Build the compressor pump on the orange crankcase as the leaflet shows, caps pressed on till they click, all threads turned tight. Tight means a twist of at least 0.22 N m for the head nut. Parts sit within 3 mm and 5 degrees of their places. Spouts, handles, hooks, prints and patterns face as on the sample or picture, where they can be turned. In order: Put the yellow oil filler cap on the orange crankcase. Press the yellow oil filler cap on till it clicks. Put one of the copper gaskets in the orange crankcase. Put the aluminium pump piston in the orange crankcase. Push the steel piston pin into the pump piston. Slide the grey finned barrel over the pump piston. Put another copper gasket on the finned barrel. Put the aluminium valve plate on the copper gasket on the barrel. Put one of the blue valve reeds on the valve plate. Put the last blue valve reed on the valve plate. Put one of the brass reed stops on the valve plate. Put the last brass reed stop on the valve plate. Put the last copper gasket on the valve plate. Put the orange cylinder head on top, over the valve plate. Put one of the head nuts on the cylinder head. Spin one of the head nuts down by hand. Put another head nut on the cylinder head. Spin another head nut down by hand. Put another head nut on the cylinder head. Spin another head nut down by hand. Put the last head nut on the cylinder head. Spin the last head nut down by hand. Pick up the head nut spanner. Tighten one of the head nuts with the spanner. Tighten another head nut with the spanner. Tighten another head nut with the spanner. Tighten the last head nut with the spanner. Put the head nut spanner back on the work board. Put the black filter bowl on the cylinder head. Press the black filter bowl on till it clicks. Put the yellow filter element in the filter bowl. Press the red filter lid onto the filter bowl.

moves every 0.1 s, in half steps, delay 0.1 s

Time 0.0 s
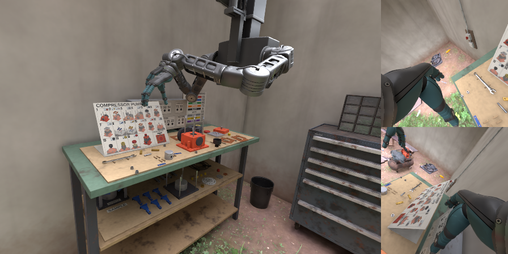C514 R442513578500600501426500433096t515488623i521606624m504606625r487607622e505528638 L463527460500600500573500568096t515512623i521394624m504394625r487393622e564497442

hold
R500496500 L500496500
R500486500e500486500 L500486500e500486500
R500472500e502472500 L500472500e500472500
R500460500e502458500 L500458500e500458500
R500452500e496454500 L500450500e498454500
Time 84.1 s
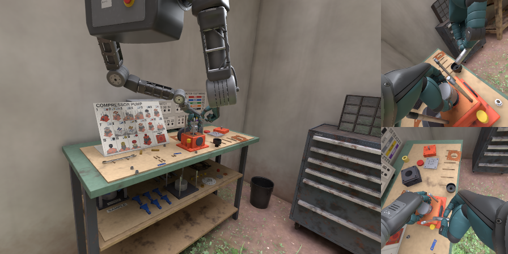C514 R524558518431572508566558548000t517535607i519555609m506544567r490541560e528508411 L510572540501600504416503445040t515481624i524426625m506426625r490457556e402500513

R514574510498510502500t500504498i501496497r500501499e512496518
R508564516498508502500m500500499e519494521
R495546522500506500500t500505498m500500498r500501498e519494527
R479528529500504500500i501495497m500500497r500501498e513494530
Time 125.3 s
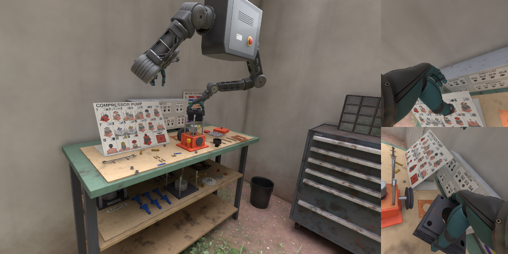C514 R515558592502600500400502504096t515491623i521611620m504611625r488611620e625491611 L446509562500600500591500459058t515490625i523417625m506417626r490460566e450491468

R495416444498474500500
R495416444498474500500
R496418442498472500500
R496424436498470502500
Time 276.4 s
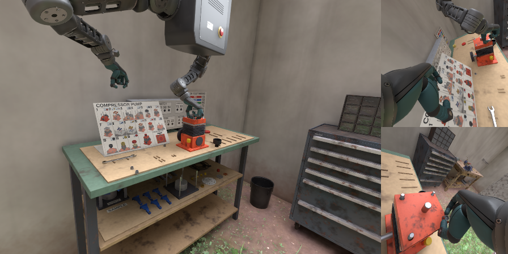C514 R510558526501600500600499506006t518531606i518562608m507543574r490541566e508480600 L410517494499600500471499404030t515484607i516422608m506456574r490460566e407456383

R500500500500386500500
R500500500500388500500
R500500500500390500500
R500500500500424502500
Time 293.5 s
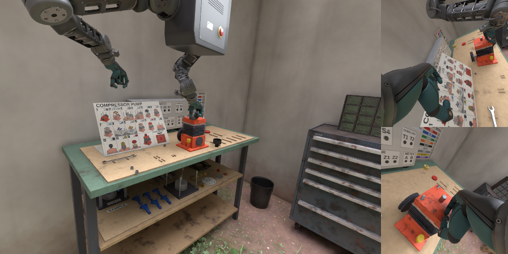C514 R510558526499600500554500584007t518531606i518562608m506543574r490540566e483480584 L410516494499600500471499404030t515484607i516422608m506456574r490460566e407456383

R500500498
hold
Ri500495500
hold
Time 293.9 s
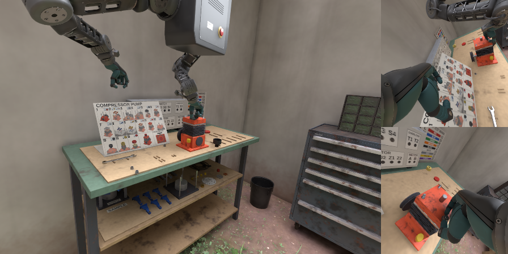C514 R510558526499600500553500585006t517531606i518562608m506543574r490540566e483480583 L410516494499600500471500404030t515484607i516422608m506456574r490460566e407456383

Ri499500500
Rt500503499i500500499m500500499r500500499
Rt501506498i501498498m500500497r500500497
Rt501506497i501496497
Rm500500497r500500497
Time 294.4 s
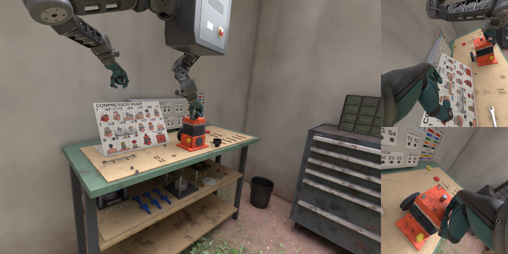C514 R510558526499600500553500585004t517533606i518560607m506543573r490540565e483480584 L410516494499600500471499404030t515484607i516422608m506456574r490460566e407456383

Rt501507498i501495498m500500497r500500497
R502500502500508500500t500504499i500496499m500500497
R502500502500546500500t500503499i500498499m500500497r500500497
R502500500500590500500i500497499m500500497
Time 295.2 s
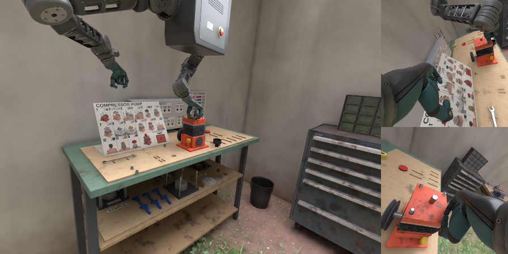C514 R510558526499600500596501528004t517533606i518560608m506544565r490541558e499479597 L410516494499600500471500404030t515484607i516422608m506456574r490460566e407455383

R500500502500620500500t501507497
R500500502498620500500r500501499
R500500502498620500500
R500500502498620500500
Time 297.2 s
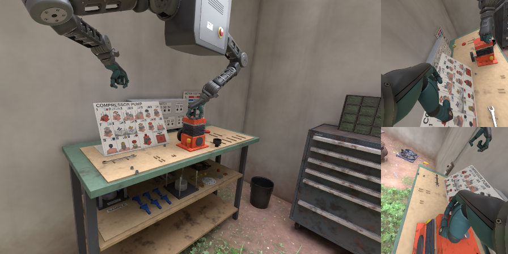C514 R510559527500600500402500481004t517534606i518561607m506545563r490543556e583462592 L410517494499600500471500404030t515484607i516422608m506456574r490460566e407456383

R500500498500616500500e551546369
R500500500500616500500
R500500500502592500500
R500500498502548498500
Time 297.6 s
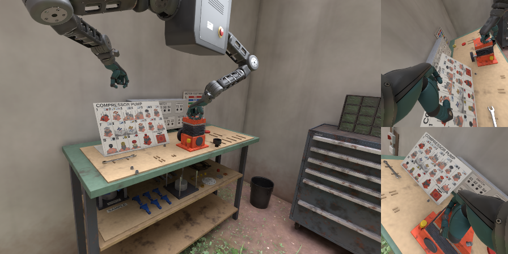C514 R511559527499600499423500564003t516534606i518560607m506545563r490543556e595472561 L410516494499600500471500404030t515484607i516422608m506456574r490460566e407455384

R498498498502514496500
Rt504506497i501495498m500501499
Rt503505497i500496498r500501499
Rt503504498i500496499
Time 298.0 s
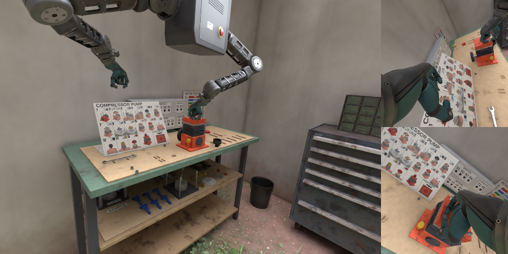C514 R511558527501600501431500573004t516534606i518560607m506545563r490543556e595473558 L410517494499600500471500404030t515484607i516422608m506456574r490460566e407455383

R498500498t502505497
Rt502504498
Rt500501499i500499499
R498498498t500499500i500501500
R498488498i500502500
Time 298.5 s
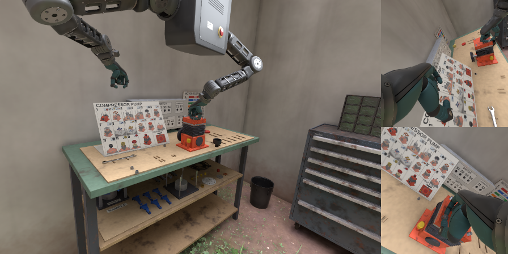C514 R511558527501600501431500573004t517533606i518560608m506546562r490544555e595473558 L410517494499600500471500404030t515484607i516422608m506456574r490460566e407455383

R498476500t500499500
R500458502e499492522
R502448502m500499504r500498504e495492536
R500454500m500499506r500499505e495494528
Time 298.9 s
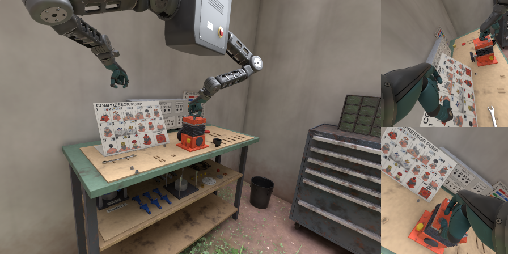C514 R511552527501600501431500573006t517532606i518562608m506546563r490544555e596471559 L410517494499600500471500404030t515484607i516422608m506456574r490460566e407456383

R500468500m500500506r500499505e500494512
Rm500500506r500499505e502496502
R500494500m500499505r500499505
Rm500500502r500499504
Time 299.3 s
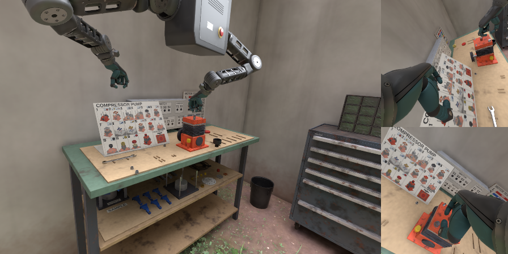C514 R511547527501600501432500573006t517532606i518562608m506544571r490541562e596470563 L410516494499600500471500404030t515484607i516422608m506456574r490460566e407456383

Rm500500502
Rm500500502r500499501
B501504498
B503512495
B506523491
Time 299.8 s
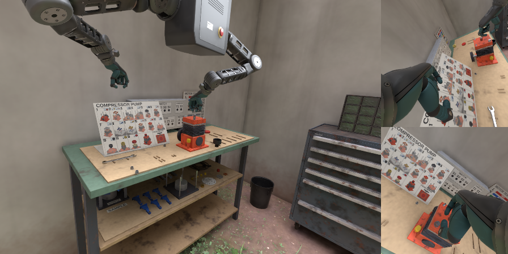C514 R511546527501600501432500573006t517532606i518562608m506544574r490540566e595470563 L410517494499600500471500404030t515484607i516422608m506456574r490460566e406456383

B509533488
B511542484
B512549481
B513556478
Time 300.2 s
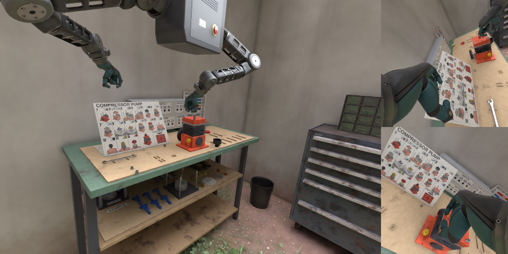C514 R503546518501600501434500575006t517532606i518562608m506544574r490540566e589470551 L401517489499600500468500405030t515484607i516422608m506456574r490460566e394456378

B514562476
B514568475
B513571474
B512572473
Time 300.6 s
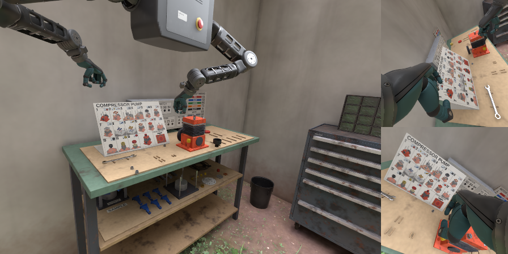C514 R485546498501600500440500580006t517532606i518562608m506544574r490540566e571470521 L381517476499600500461499408030t515484607i516422608m506456574r490460566e362456365

B511572472
B509572473
B508569474
B506565476
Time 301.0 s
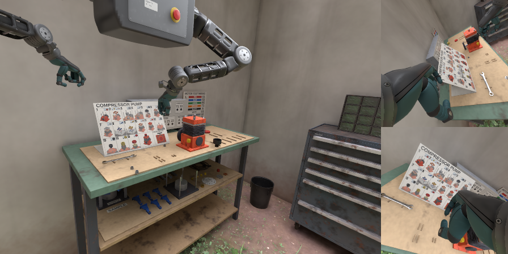C514 R466546476501600500446500584006t517532606i518562608m506544574r490540566e554470493 L361516463499600500454499411030t515484607i516422608m506456574r490460566e334456353

B504559478
B503553481
R502500502 B502545483
B501537486
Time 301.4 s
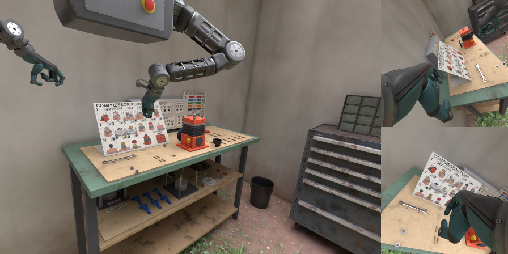C514 R452547461501600500451500587006t517532606i518562608m506544574r490540566e544470476 L347517453499600500449499414030t515484607i516422608m506456574r490460566e317456347

B500527490
B500517494
hold
hold
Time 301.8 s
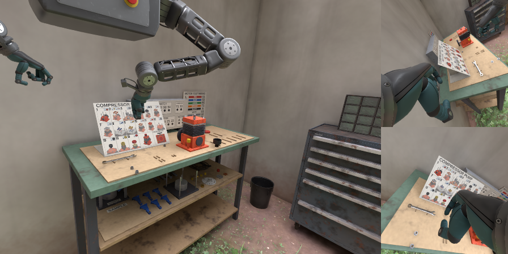C514 R445547452501600500454500589006t517532606i518562608m506544574r490540566e537470464 L339516448499600500446499416030t515484607i516422608m506456574r490460566e306456342

hold
hold
hold
hold
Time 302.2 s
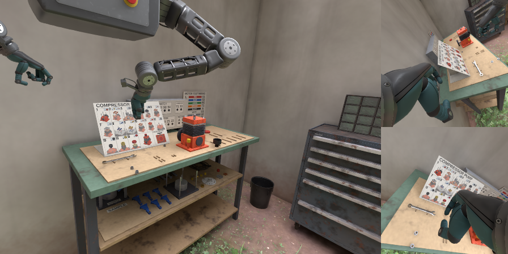C514 R445547452501600500454500589006t517532606i518562608m506544574r490540566e537470464 L339516448499600500446500416030t515484607i516422608m506456574r490460566e306456342

R504506512500506500500t500497500i499503500e496504516
R509512528500514500500e493508532
R517524556500526500500e493506534
R524532577500534498500i500501500e497502526
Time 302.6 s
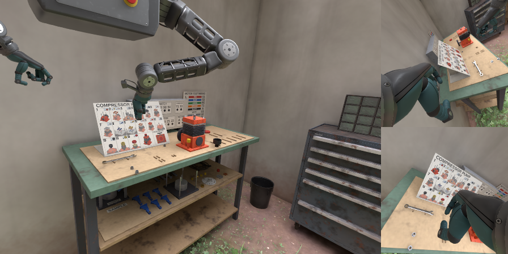C514 R447549458500600500462500593010t517529606i517565608m506544574r490540566e536471469 L339517448499600500446500416030t515484607i516422608m506456574r490460566e306456342

R528540593502540498500e497500520
R527546597502542500500e494504516
R525552597500546500500e492512508
R524554595500548500500e486520500
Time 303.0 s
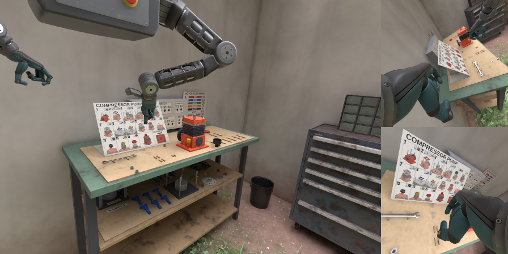C514 R452558477501600501491499600010t517529606i518565608m506544574r490540566e535472472 L339517448499600500446500416030t515484607i516422608m506456574r490460566e306456342

R524556593500548500500
R524558593500544500500
R524560591500544500500
R524560591502546500500e469546475
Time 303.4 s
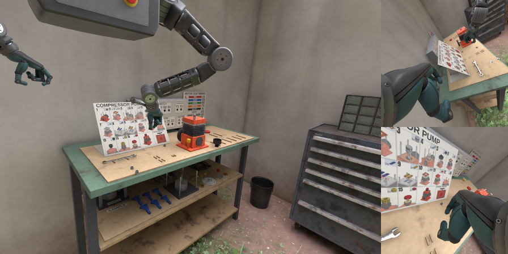C514 R457569494501600500520500598010t517529606i518565608m506544574r490540566e532475472 L339517448499600500446500416030t515484607i516422608m506456574r490460566e306455342

R524564589502546498500e463550477
R524566587500544498500e456550489
R522566587500542500500e452550501
R522566585500540500500e448550505
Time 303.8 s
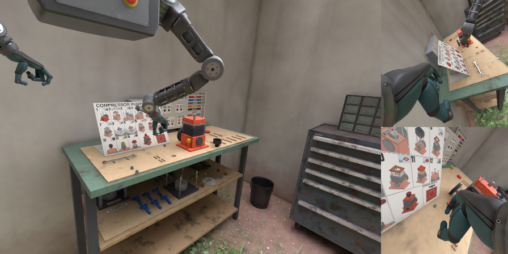C514 R463583514501600500553499585010t517529606i518565608m506544574r490540566e522487468 L339516448499600500446499416030t515484607i516422608m506456574r490460566e306456342

R520564577502538500500e444546509
R516556568502534500500
R511542548500526500500
R507526530500516500500
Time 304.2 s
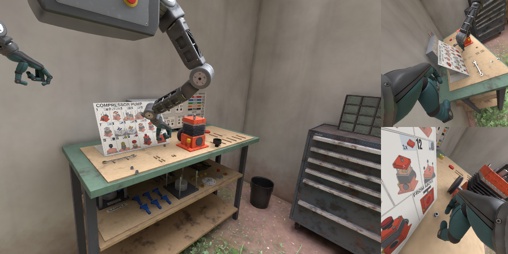C514 R466595528501600500572499570010t517529606i518565608m506544574r490540566e512496470 L339516448499600500446499416030t515484607i516422608m506456574r490460566e306456342

R504512514500508500500
R502504504
hold
hold
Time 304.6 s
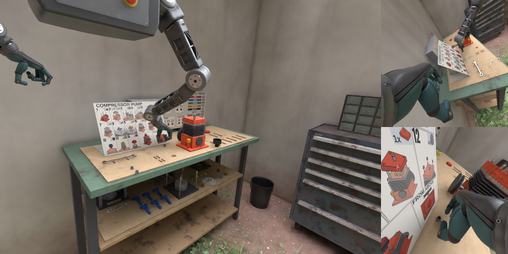C514 R467597530501600500574499567010t517529606i518565608m506544574r490540566e510497471 L339516448499600500446500416030t515484607i516422608m506456574r490460566e306456342

R502510506500502500500
R504520512500506500500
R504528514500508500500
R504532514500508498500
R502532508
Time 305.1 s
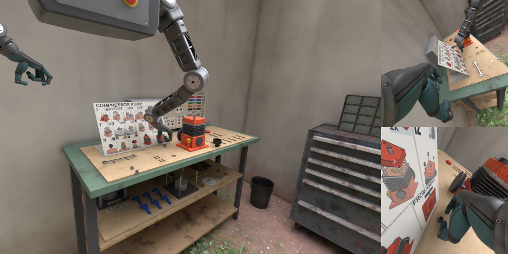C514 R468601532501600500577499564010t517529606i518565608m506544574r490540566e505499472 L339517448499600500446499416030t515484607i516422608m506456574r490460566e306456342

R500528504502502500500
R502516498
R500506500
hold
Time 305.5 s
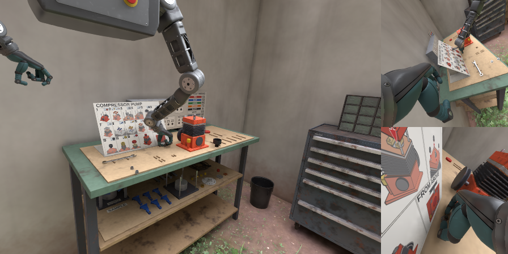C514 R468606532501600501578499563010t517529606i518565608m506544574r490540566e503501472 L339517448499600500446499416030t515484607i516422608m506456574r490460566e306456342

hold
Rt500505500i500495500
hold
Ri500495500
Ri500495500
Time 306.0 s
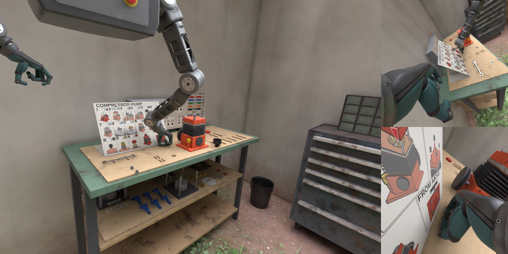C514 R468606532501600501578499563004t517533606i518561608m506544574r490540566e503501472 L339516448499600500446500416030t515484607i516422608m506456574r490460566e306456342

Ri500495500
Rt500498500i500499499
Rt501501499i501498498m500500499r500500499
Rt501504498i501496497m500500497r500500497
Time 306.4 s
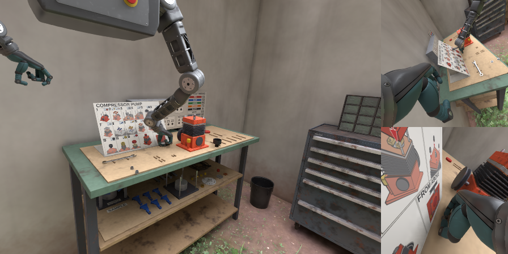C514 R468605532501600501578498563003t517533606i518559609m506544574r490540566e503501472 L339516448499600500446500416030t515484607i516422608m506456574r490460566e306456342

Rt501505497i501495497
Rt501506498i501493497m500500497r500500497
R500498500t500505498m500500497r500500497
R500492500m500500497
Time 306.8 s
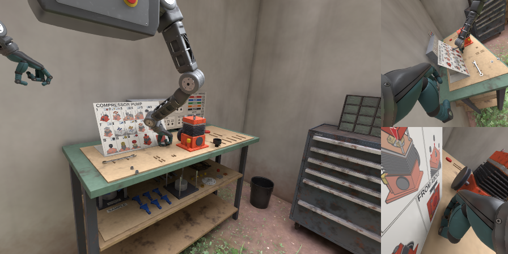C514 R468606532501600501578498563002t518534605i518559608m506544571r490540563e503501472 L339516448499600500446500416030t515484607i516422608m506456574r490460566e306456342

R500482500m500500497r500500497
R500468500t501505498m500500497
R500456500m500500497r500501497e528484503
R502452500
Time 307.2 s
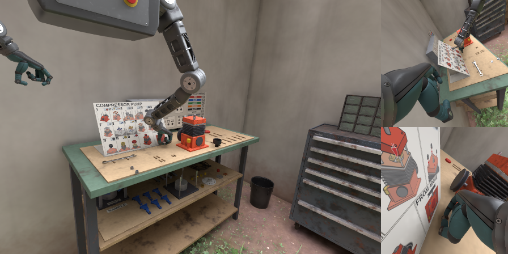C514 R468601532501600501578498563002t517534606i518559608m506544566r490540559e506499471 L339516448499600500446500416030t515484607i516422608m506456574r490460566e306456342

R500454502m500500497
R500466500m500501498r500501499
R500478500
hold
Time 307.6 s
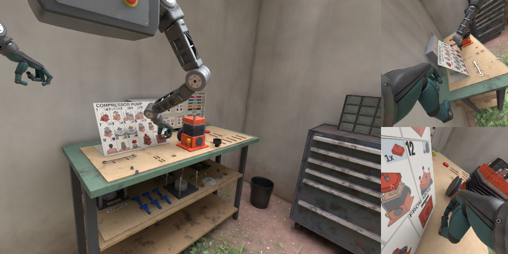C514 R468593533501600501578498563002t517534606i518559608m506544564r490541557e510497471 L339516448499600500446500416030t515484607i516422608m506456574r490460566e306456342

R500498500m500500499r500501499
hold
hold
R502490502500498500500
R506476502500496500500
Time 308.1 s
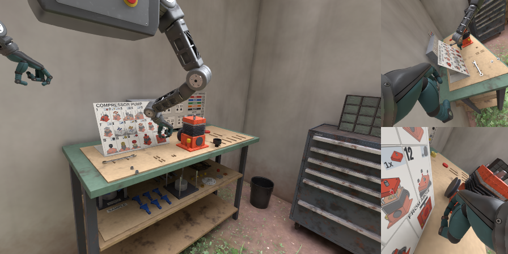C514 R468592532501600501578498563003t517534606i518559608m506545562r490543556e511496471 L339516448499600500446500416030t515484607i516422608m506456574r490460566e306456342

R512456506500490500500
R518440508500486500500e550462513
R522428511500484500500e558450518
R524422511500482500500
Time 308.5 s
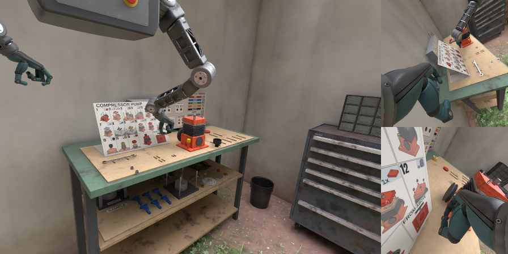C514 R470584534501600501574498567003t517534606i518559608m506545562r490543556e517491472 L339517448499600500446500416030t515484607i516422608m506456574r490460566e306456342

R524420511500482500500
R522422511500482498500
R522422511500482498500e550432519
R524422511500480500500e549422521
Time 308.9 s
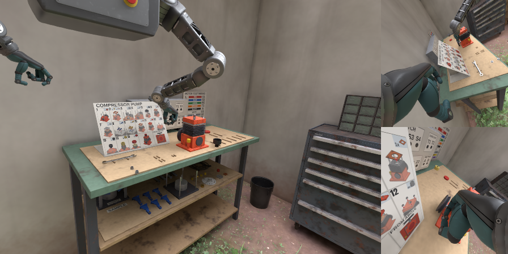C514 R475566536502600501564498577003t517534606i518559608m506545562r490543556e531476476 L339516448499600500446500416030t515484607i516422608m506456574r490460566e306456342

R532426515500474500500
R538432519500466500500
R541446523500458500500e543418475
R543456525498452500500e530464413
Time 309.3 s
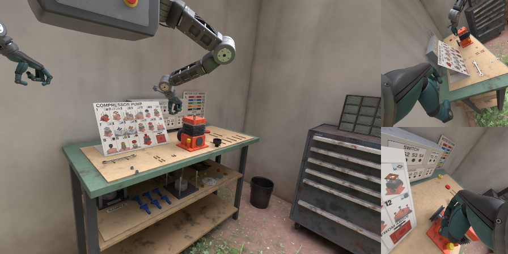C514 R481551539501600502546498589003t517534606i518559608m506545562r490543556e541458477 L339516448499600500446500416030t515484607i516422608m506456574r490460566e306456342

R551466527500448500500e512510362
R557470530500446500500e494530360
R561474532502444500500e487522394
R559478532502442500500e488512432
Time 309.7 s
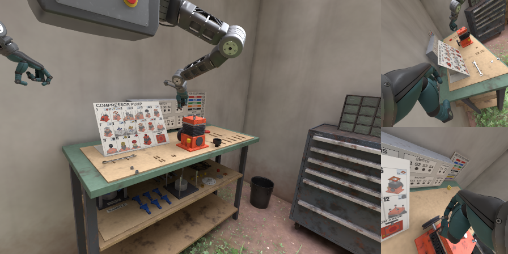C514 R490545544501600500516500599003t517534606i518559608m506545562r490543556e542459457 L339517448499600500446500416030t515484607i516422608m506456574r490460566e306456342

R559486530502444500500e493504466
R555496529500446500500e498502494
R551512527500448500500e506494518
R547534527500450500500e509490542
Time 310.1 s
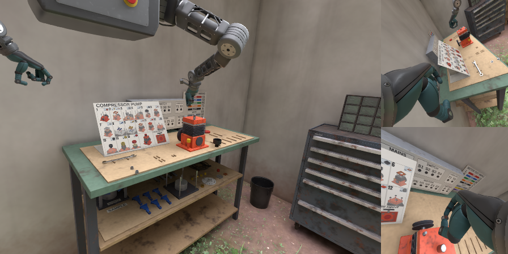C514 R502542550501600500478500598003t517534606i518559608m506545562r490543556e540461449 L339516448499600500446500416030t515484607i516422608m506456574r490460566e306456342

R545548523500456498500e507494550
R534546519502466498500e497514536
R520534511502478500500e488532516
R508518504
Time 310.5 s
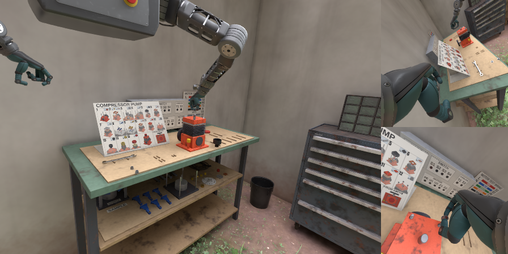C514 R511549555501600501450500587003t517534606i518559608m506545562r490543556e541460457 L339517448499600500446500416030t515484607i516422608m506456574r490460566e306456342

R502506502500496500500
R500500500
hold
hold
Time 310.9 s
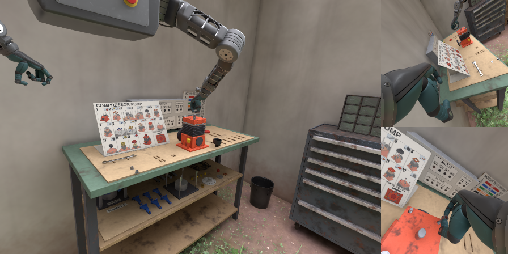C514 R512552556501600501446500584003t517534606i518559608m506545562r490543556e540463457 L339516448499600500446500416030t515484607i516422608m506456574r490460566e306456342

R500502498e496508496
R500506496498500500500e492516492
R500508496e490520490
R502510498e488520490
